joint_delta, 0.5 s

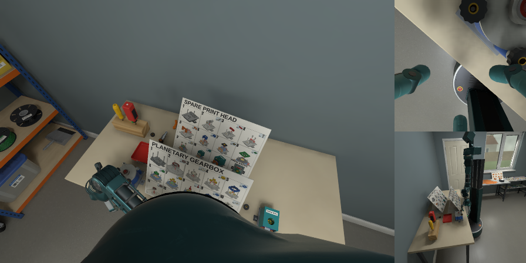R joints -38 8 100 21 -74 148, 372 278 97, 0 0 -100, -33 -94 0, 78, tips 0 -48 152, 40 23 152, -41 24 152. Torso joints 828. Base. Camera 98 -15 861, 55 -13 -82, -23 -97 0

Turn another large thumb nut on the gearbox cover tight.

R557531457534490443501t500500500i501501500m500500500 B500500500
